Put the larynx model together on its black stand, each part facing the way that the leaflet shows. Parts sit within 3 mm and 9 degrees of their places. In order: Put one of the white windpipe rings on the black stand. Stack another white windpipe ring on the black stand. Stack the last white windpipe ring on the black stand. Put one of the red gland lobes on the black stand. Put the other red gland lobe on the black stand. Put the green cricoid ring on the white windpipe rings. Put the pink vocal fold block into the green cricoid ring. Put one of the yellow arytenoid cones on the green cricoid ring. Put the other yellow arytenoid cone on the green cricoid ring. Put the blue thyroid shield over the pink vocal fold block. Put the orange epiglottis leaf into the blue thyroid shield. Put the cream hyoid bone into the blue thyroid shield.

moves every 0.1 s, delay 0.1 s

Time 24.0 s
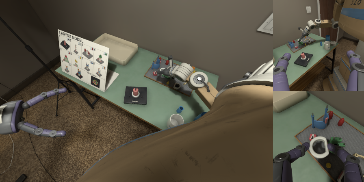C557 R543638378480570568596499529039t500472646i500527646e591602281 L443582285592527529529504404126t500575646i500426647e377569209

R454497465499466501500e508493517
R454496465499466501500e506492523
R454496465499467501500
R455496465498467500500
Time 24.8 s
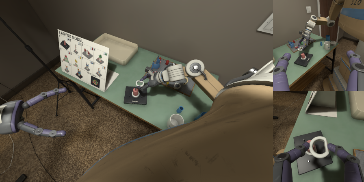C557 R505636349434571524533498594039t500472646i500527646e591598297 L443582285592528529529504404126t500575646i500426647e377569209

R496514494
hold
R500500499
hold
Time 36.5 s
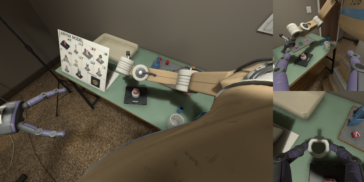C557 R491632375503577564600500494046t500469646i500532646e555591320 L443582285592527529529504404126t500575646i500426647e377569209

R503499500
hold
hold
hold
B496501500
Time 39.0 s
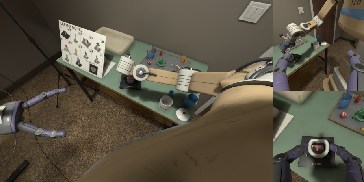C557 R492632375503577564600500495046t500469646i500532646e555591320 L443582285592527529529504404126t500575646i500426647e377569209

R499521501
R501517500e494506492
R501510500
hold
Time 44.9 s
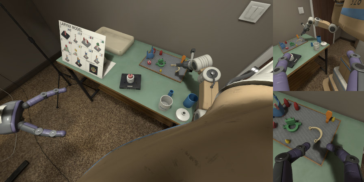C557 R583635387507574567600500490037t500473646i500526646e572607283 L443582285592528529529504404126t500575646i500426647e377569209

R559498496501502500500e516495513
R559499495501502500500
R558498494501501499500
R557498493501501499500
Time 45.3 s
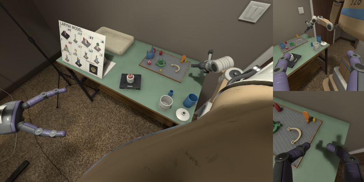C557 R607636386508573568599501488037t500473646i500526646e577605289 L443582285592528529529504404126t500575646i500426647e377569209

R557498492501502499500
R558498491501502500500
R557499491501501500500
R548499492501501500500
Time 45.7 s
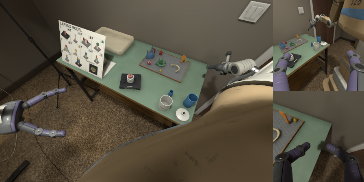C557 R631636384509571569599501487037t500473646i500526646e590600291 L443582285592528529529504404126t500575646i500426647e377569209

R539498493501501499500
R522498495
R508497497500501499500
hold
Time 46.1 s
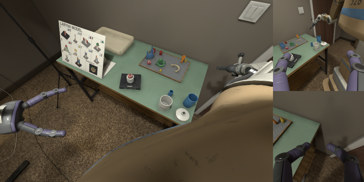C557 R644636382510571570599500486037t500473646i500526646e599594292 L442582286592528529529504404126t500575646i500426647e376569209

hold
hold
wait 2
R499498498
hold
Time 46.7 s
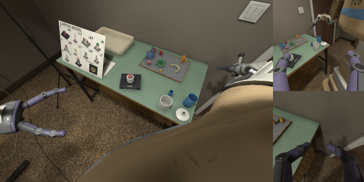C557 R644636382511571570599500485037t500473646i500526646e599594292 L443582286592528529529504404126t500575646i500426647e377569209

hold
hold
B502500501
B507501506
B515502514
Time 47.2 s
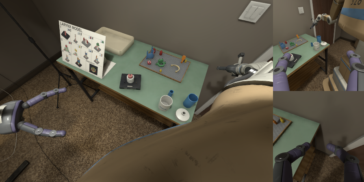C557 R644636382511571570599500485037t500473646i500526646e599594292 L442581286592528529529505404126t500575646i500426647e376569210

B524503522
B533504530
B539505535
B544506540
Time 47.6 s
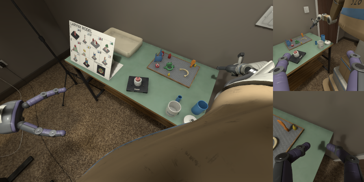C557 R644636382510571570599500485037t500473646i500526646e601594290 L442581286591528529529505404126t500575646i500426647e377568210

B546507542
B549508544
B548507543
B544506540
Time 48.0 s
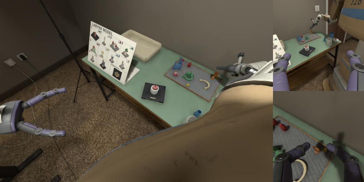C557 R644636382511571570599500485037t500473646i500526646e601594289 L442582286592528529529504404126t500575646i500426647e378568209

B541506537
B535505532
B527503524
B518502516
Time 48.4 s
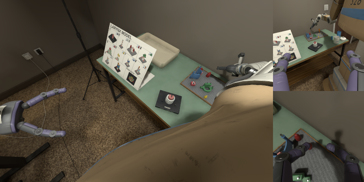C558 R644636381511571570599500485037t500473646i500526646e601594289 L443582285592528529529504404126t500575646i500426647e378568208

B509501508
hold
hold
hold
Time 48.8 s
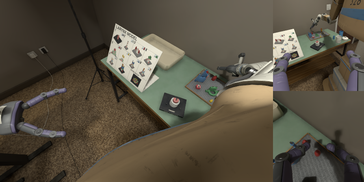C557 R645635381511571570599500485037t500473646i500526646e600594292 L443581285592528529529505404126t500575646i500426647e377569209

hold
hold
hold
hold
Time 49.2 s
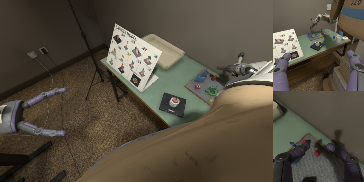C557 R644636382511571570599500485037t500473646i500526646e599594292 L443582286592528529529504404126t500575646i500426647e377568209

R500511498
R499523498
R498530498
R499531498
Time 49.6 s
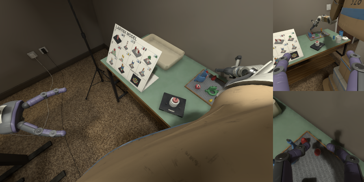C557 R644642382510571570599500485037t500473646i500526646e599595292 L443582286592528529529504404126t500575646i500426647e377569209

R499530499
R499527499
R500524498
R500519498
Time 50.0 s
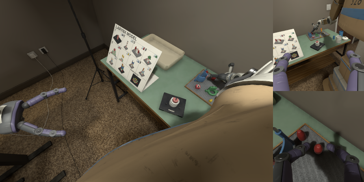C557 R644655382510571570599500485037t500473646i500526646e598595292 L443582286592528529529504404126t500575646i500426647e377568209

R500511498
R500503499
hold
hold
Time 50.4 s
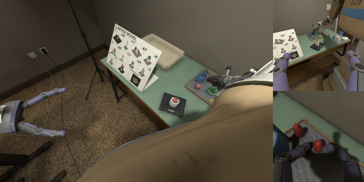C557 R644659381511571570599500485037t500473646i500526646e599594294 L443582285592528529529504404126t500575646i500426647e377569209

hold
hold
R499498499
R499498500
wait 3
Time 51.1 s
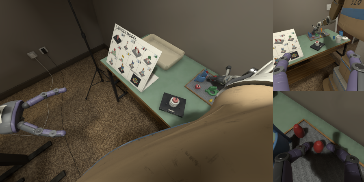C557 R644659382511571570599500485037t500473646i500526646e599594294 L443582286592528529529504404126t500575646i500426647e377568209

Rt500505500i500495500
hold
Rt500505500
Rt500505500i500495500
Rt500505500i500495500
Rt500505500
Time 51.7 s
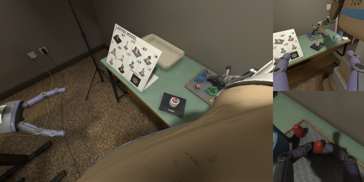C557 R644659382511571570599500485026t500479646i500521646e599594294 L443582285592528529529504404126t500575646i500426647e377568209

Rt500505500i500495500
Rt500504499i500494498
Rt500507497i500487495
Rt500510495i500482492
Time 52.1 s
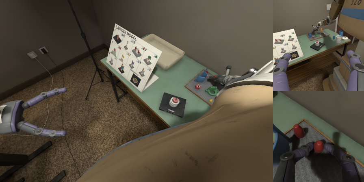C557 R644659382511571570599500485020t500482646i500519647e599594294 L443582286592528529529504404126t500575646i500426647e377569209

R499490499t500511495i500483493
R499476499t500512495i500482493
R500464498
R500458498t500513495i500481493
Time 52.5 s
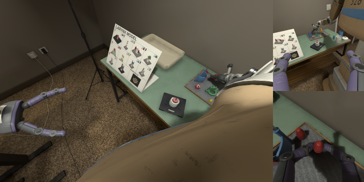C557 R644654382511571570599500485019t500483646i500517646e598595293 L443582285592528529529504404126t500575646i500426647e377568209

R494459496502499500500
R485461491504497500500
R472469484507494500500
R460482477510491500500
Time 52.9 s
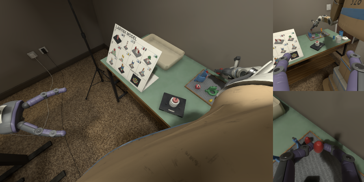C557 R640638379509568572599500487018t500483646i500517646e596597289 L443582285592528529529504404126t500575646i500426647e377569209

R452494474511488500500
R449499473511486500500
R448500472510484501500e484508461
R448499472508481501500e499501454
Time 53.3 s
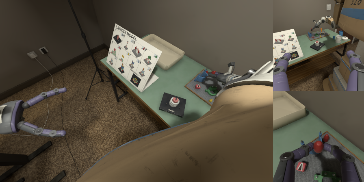C557 R620635370497557582600500503018t500483646i500517646e585604279 L443582286592528529529504404126t500575646i500426647e377569209

R449499471506479501500e511493454
R450499472504477501500e517488459
R451499472502475501500e525483466
R450499472500472501500e531479475
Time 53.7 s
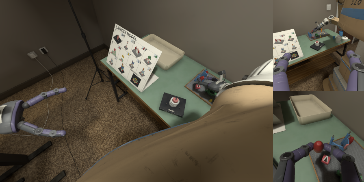C557 R599635359473552581595499532018t500483646i500517646e587603261 L443582286592528529529504404126t500575646i500426647e377568210

R450499472499469500500e535477485
R451499472498468499500e539474495
R453499473497467497500e543471504
R453498474496466495500e540472516
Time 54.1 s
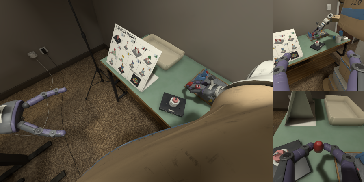C557 R578635347444555562574499568018t500483646i500517646e600594253 L442581286592528529529504404126t500575646i500426647e377568210

R456498475496467494500e536474527
R458498477496467493500e531476536
R460499477496467492500e528477544
R461500478497467492500e522477552
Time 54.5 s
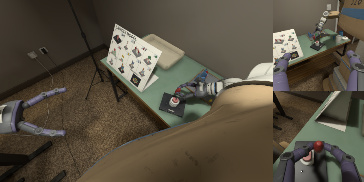C557 R560635337429564528535498594018t500483646i500517646e614584262 L442582286592528529529504404126t500575646i500426647e377569210

R469510481497473493500e515481548
R481525488498483496500e504492535
R492534494499492498500
R498533497
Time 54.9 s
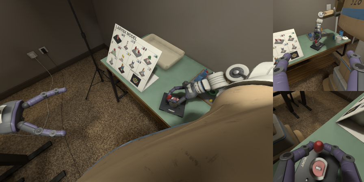C557 R549642329429571503504500600018t500483646i500517646e620577279 L443582286592528529529504404126t500575646i500426647e377569209

R500523498
R500510499
hold
hold
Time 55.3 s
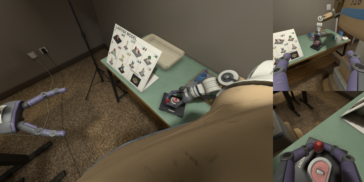C557 R549651329429571502503499600018t500483646i500517646e617580281 L443582286592528529529504404126t500575646i500426647e377569209

R500499499
R501501498
R501503498
R501504499
R500504500
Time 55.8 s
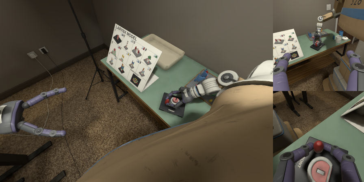C557 R549651329430571502503499600018t500483646i500517646e617581281 L443582286592528529529504404126t500575646i500426647e377568209

R500504499
R500505498
R500505499
R500505499
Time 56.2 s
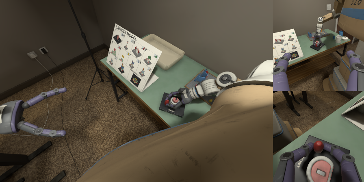C557 R549654329429571502503499600018t500483646i500517646e616581282 L443582286592528529529504404126t500575646i500426647e377568209

R500504499
R500502499
R500500499
hold
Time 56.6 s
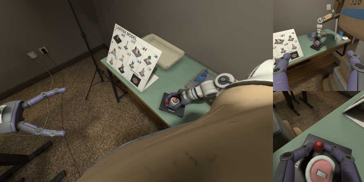C557 R549656329429571502503499600018t500483646i500517646e616582282 L443582286592528529529504404126t500575646i500426647e377569209

hold
Rt500508497i500488496
Rt500501500i500498500
R500498499t500498500i500502500
Rt500496500i500504500
R500499499t500494500i500506500
Rt500494500
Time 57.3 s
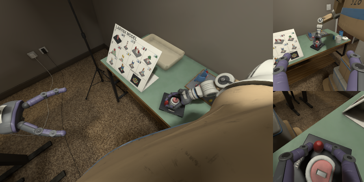C557 R549656329430571502503499600025t500479646i500520646e616582282 L443582286592528529529504404126t500575646i500426647e377569209

Rt500496500
Rt500499500
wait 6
R500485499t500498500i500502500
R501471499
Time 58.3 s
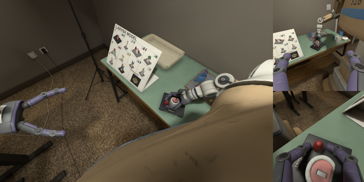C557 R549656329430571502503499600033t500475646i500524647e616582282 L443582286592528529529504404126t500575646i500426647e377569209

R501463499t500498500
R503462500500502500500
R511466507500508500500
R522472515499515500500
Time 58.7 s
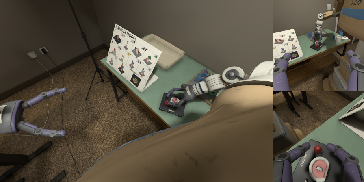C557 R550643329430571503504499600037t500473646i500526647e620577280 L443582286592528529529504404126t500575646i500426647e377569209

R533483523499523499500
R539494528499528498500
R543499531499531498500
R542500531499531498500
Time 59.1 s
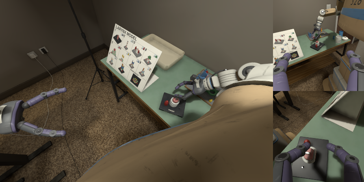C557 R562636339435573522533500594037t500473646i500526647e622574273 L443582286592528529529504404126t500575646i500426647e377569209

R542500530499531497500
R543500531499532497500
R543500532499532498500
R542500531498531498500
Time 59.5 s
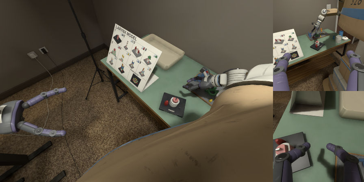C557 R580636353453575546570501572037t500473646i500526647e620577268 L442582286592528529529504404126t500575646i500426647e377569210

R542499532498532498500
R541499532498532498500
R541500532498531499500
R542500533497531499500
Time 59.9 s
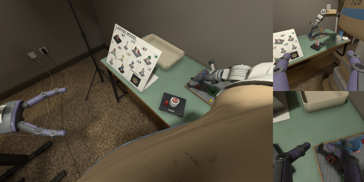C557 R598637367477577559594501535037t500473646i500526647e618580271 L442582286592528529529504404126t500575646i500426647e377568210

R542499533497531499500
R543498533498532499500e484514535
R541499532498531499500e474520539
R539502532497531500500e470517543
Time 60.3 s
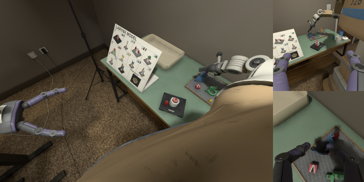C557 R616637381504580560600501491037t500473646i500526647e615583283 L442581286592528529529504404126t500575646i500426647e377568209

R533510528497526500500e474510539
R525520520498520499500e479506530
R514526510499512498500e486504517
R506525503
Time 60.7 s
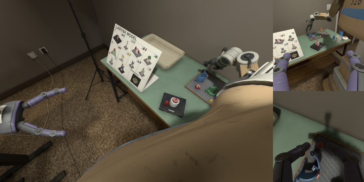C557 R631642392524582552590502456037t500473646i500526647e605588298 L443582285592528529529504404126t500575646i500426647e377569209

R501516499
R500505499
R499499499
hold
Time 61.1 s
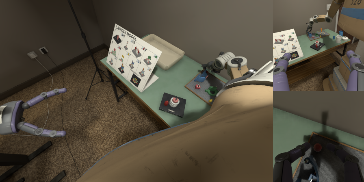C557 R633650393527582550588500452037t500473646i500526647e603589299 L443582285592528529529504404126t500575646i500426647e377569209

R499500499500500500500
R499506499
R499511499
R499514499
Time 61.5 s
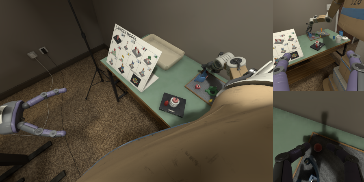C557 R632651393527582550588500452037t500473646i500526647e602589300 L443582285592528529529504404126t500575646i500426647e377569209

R499514499
R498514499
R499511499
R500506499
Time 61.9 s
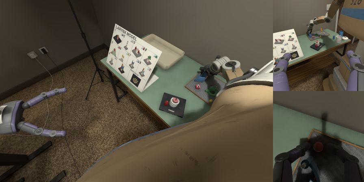C557 R632658393527582550588500452037t500473646i500526647e600589301 L443582285592528529529504404126t500575646i500426647e377569209

hold
hold
hold
R499498498
Rt500505500i500495500
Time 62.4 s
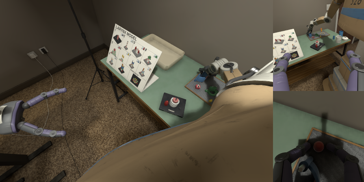C557 R632660393527582550588500452037t500473646i500526647e600589302 L443582285592528529529504404126t500575646i500426647e377569209

hold
Rt500505500i500495500
Rt500505500i500495500
Rt500505500i500495500
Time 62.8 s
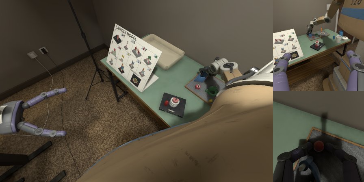C557 R632660393527582550588500452027t500478646i500522647e600590302 L443582285592528529529504404126t500575646i500426647e377569209

Rt500505500i500495500
Rt500501500i500498500
Rt500505498i500491497
Rt500509496i500484493
